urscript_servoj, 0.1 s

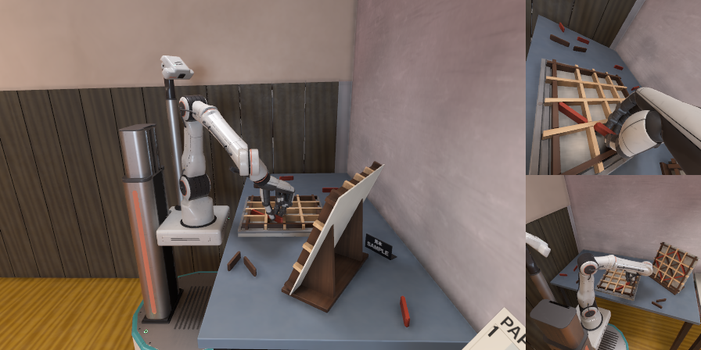R joints 50 3 115 17 87 -138, 427 -208 62, 3 6 -100, 69 72 6, 5, tips 21 53 176, 33 80 178, 9 79 178, -15 60 80, -31 60 72. Torso joints 350. Base. Camera 428 -1278 554, -4 96 -29, 100 3 -3
servoj([0.8663, 0.0513, 2.0124, 0.2947, 1.5196, -2.4059])
rq_move(246)
set_thumb([0.021, 0.053, 0.176])
set_index([0.033, 0.080, 0.178])
set_middle([0.009, 0.079, 0.178])
set_ring([-0.015, 0.060, 0.080])
set_little([-0.031, 0.060, 0.072])
set_torso([0.350])
set_base([0.000, 0.000, 0.0000])

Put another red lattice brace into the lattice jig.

servoj([0.8704, 0.0429, 2.0377, 0.3186, 1.4886, -2.4155])
rq_move(255)
set_thumb([0.023, 0.071, 0.170])
set_index([0.032, 0.072, 0.175])
set_middle([0.008, 0.070, 0.174])
set_ring([-0.015, 0.061, 0.079])
set_little([-0.030, 0.059, 0.072])
set_base([0.000, 0.000, -0.0001])
